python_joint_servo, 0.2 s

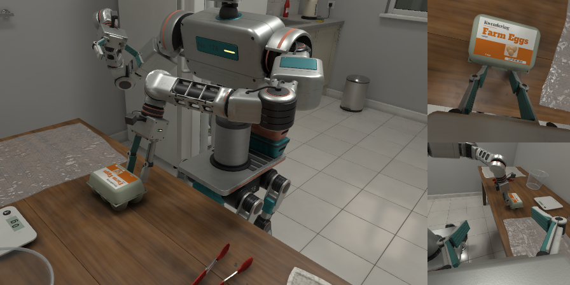R joints 36 43 14 138 -109 104 -62, 446 -207 288, 30 86 -41, 94 -19 29, 144. L joints 95 30 -87 105 -149 103 43, 636 129 51, 36 0 -93, 0 -100 0, 56. Torso joints 187. Camera 1125 868 602, -66 -59 -45, -68 73 5
right.servo_j([0.623, 0.744, 0.247, 2.404, -1.898, 1.807, -1.089])
right.gripper.move(0.144)
left.servo_j([1.656, 0.525, -1.525, 1.827, -2.596, 1.790, 0.755])
left.gripper.move(0.056)
torso.move(0.187)

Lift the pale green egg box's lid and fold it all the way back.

left.servo_j([1.656, 0.529, -1.524, 1.828, -2.593, 1.785, 0.745])
left.gripper.move(0.038)
